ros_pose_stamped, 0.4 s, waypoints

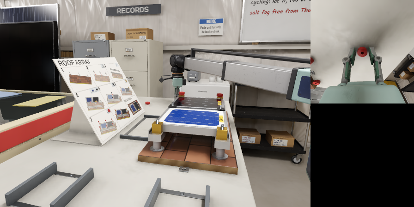R 634 777 897, 0 0 -100, 92 40 0, 37. Base. Camera -542 378 1157, 89 41 -22, 42 -91 0
pose: {position: {x: 0.6342, y: 0.7775, z: 0.8967}, orientation: {x: -0.547, y: -0.837, z: 0.000, w: 0.000}}
gripper: {position: 0.0375}
base: {forward: 0.0000, left: 0.0000, turn_left: 0.000}

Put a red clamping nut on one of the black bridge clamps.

pose: {position: {x: 0.6342, y: 0.7775, z: 0.9024}, orientation: {x: -0.547, y: -0.837, z: 0.000, w: 0.000}}
gripper: {position: 0.0155}
